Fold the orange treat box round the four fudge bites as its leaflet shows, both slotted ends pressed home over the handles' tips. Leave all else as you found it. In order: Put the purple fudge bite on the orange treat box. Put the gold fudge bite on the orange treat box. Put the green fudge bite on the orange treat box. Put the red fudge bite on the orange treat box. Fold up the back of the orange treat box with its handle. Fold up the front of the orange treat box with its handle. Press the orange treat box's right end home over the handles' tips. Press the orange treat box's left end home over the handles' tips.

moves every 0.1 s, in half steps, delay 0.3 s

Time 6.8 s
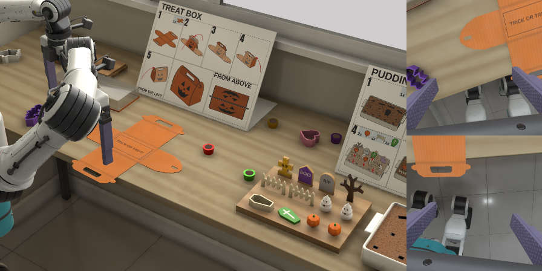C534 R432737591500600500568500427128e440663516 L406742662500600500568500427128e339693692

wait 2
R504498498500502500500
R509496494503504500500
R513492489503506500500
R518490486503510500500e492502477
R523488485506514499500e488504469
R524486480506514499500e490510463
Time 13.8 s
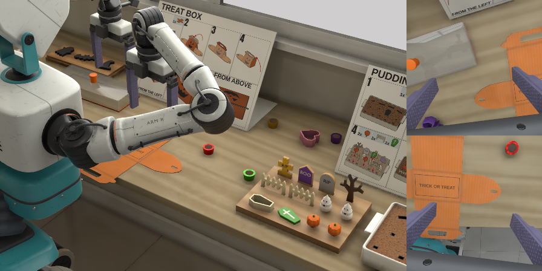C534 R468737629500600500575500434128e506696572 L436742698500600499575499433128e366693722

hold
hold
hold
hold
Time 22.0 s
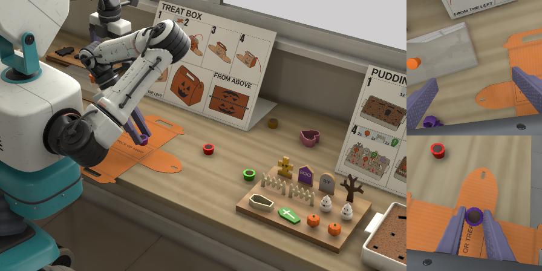C534 R459765641548583470447500415030e480677617 L435742698500600500575500434128e366693722

R500512500
hold
hold
R500500500500500500518
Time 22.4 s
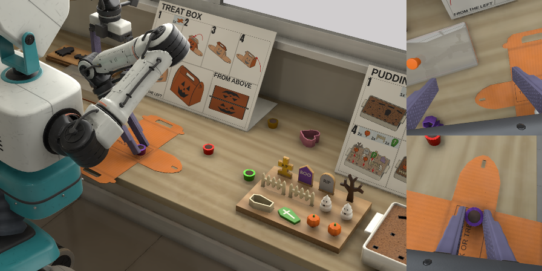C534 R458772641548583470447500415030e480681621 L435742698500600500575500434128e366693722

hold
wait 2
R500498500
R500474500
R500442500
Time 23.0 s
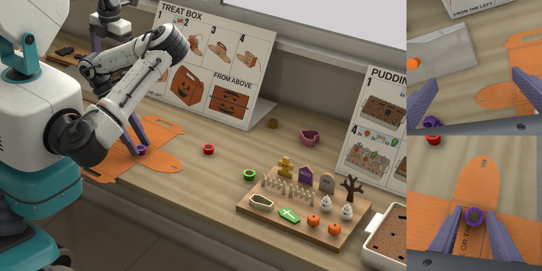C534 R458772641548583470447500415048e480681621 L435742698500600500575500434128e366693722

R504424501
R513420502e494452457
R537432507507508505500e502448435
R563450511516520509500e530470420
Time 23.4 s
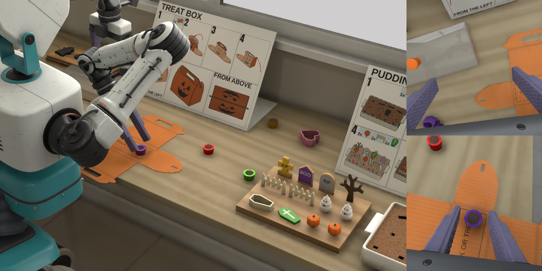C534 R458766641548583471447500415048e480678619 L435742698500600500575500434128e366693722

R584472516523526512500
R596490520526530511500
R601500520526530511500
R601502520529528511500
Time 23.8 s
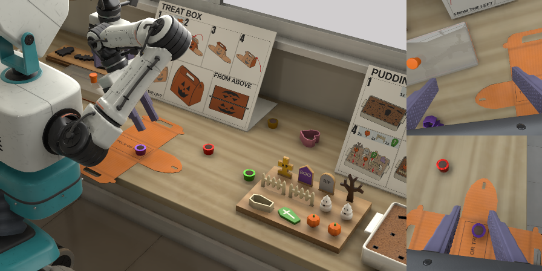C534 R466751642542586473441503419048e483670605 L435742698500600500575500434128e366693722

R604502520527530510500
R603502522526530511500
R603504522526528511500
R603502522527528510500
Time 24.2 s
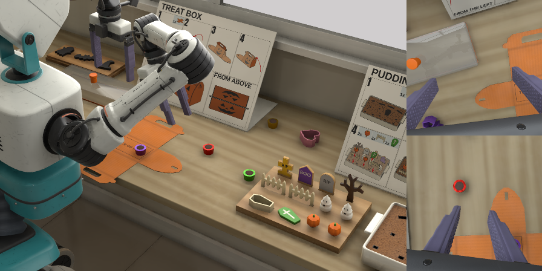C534 R488750646528595484424512436048e495676587 L435742698500600500575500434128e366693722

R603500524529530511500
R603500524529530511500
R602500529531530512500
R600498535532534513500
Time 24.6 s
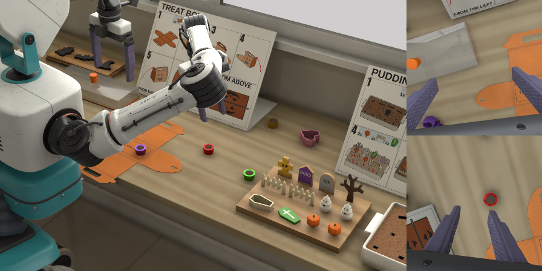C534 R511750651517599498410514458048e501684577 L435742698500600500575500434128e366693722

R598498545531532512500
R591498558529530511500
R573502574526528511500
R553504587526528511500e495516563
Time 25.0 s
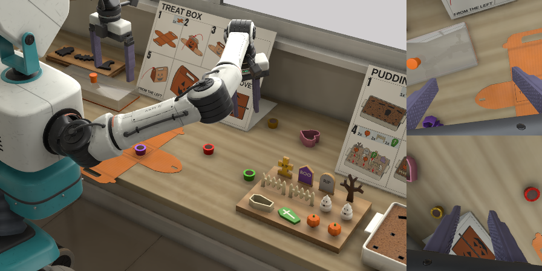C534 R534750657508598518402511485048e505692574 L435742698500600500575500434128e366693722

R534514573520522507500
R517526549512510501500
R506536526506502499500
R502540511
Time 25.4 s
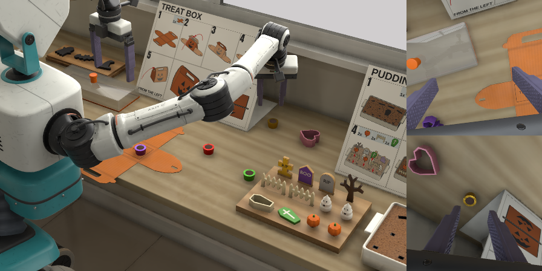C534 R551751671504593536400501509048e506697586 L435742698500600500575500434128e366693721

R499528504
hold
hold
R499518502
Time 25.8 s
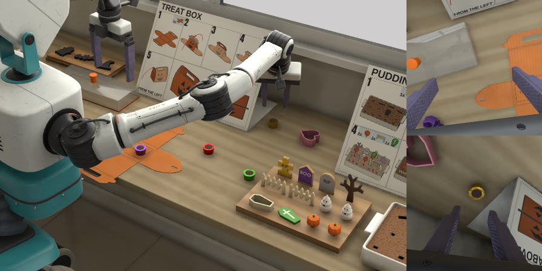C534 R554758677505592540401500513048e506701590 L435742698500600500575500434128e366693722

R499538502
R498544499
R498542499
R500540500
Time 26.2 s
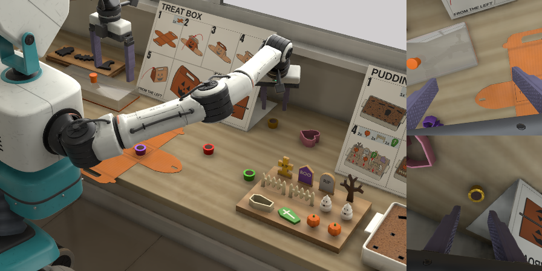C534 R553761678506591540401500513048e506702589 L435742698500600500575500434128e366693722

R500536500
R500522500
R498506499500502500500
hold
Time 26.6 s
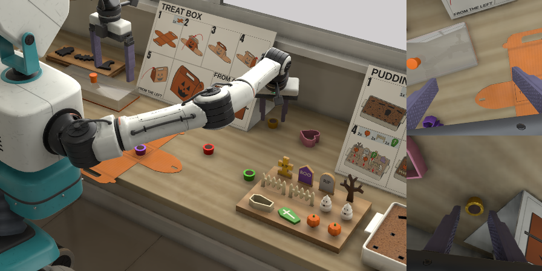C534 R553770678505591540401500513048e507706588 L435742698500600500575500434128e366693722

hold
R500500500500500500479
hold
hold
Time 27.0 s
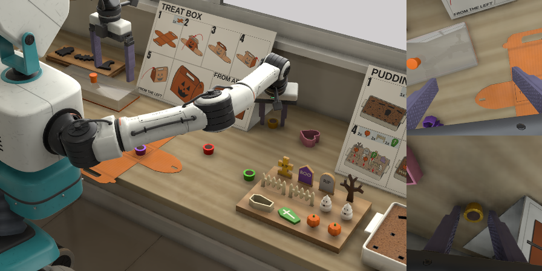C534 R553773677506591540401500514048e507707588 L435742698500600500575500434128e366693722

hold
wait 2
R500496500
R500470500
R500442500
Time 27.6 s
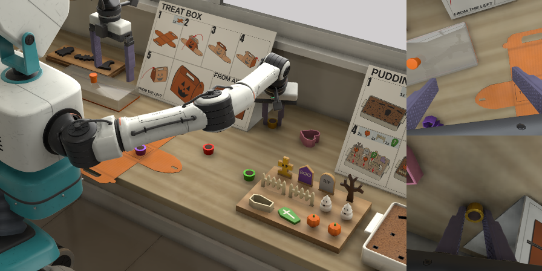C534 R553773677506591540401500514030e507707588 L435742698500600500575500434128e366693722

R500422500
R500416500
R499414502
R499414502
